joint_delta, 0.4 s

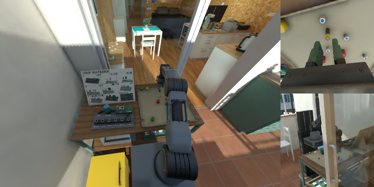R joints 12 57 56 0 67 -10, 654 -121 89, 0 0 -100, -3 -100 0, 25. Torso joints 486. Base. Head -7 47. Camera 19 157 693, 68 -8 -73, -12 -99 0

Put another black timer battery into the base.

R501502500499496500500
